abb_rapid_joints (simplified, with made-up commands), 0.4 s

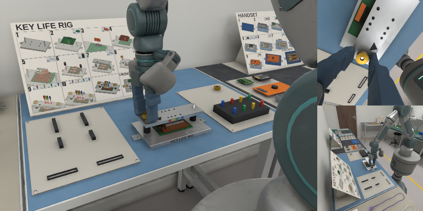R joints -18 33 115 -2 36 -104, 475 142 65, -7 -5 -100, -82 -56 9, 36. Torso joints 172. Base. Camera -105 198 396, 88 -11 -45, -12 -99 2
MoveAbsJ [-18.4,33.2,115.4,-2.0,36.2,-104.2], v10, fine, tool0;
g_MoveTo 36.1;
Set_torso [172.3];
Set_base [0.0,0.0,0.0];

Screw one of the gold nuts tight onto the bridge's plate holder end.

MoveAbsJ [-18.9,33.1,115.7,-8.1,33.6,-146.5], v80, fine, tool0;
Set_base [0.0,-0.1,0.0];
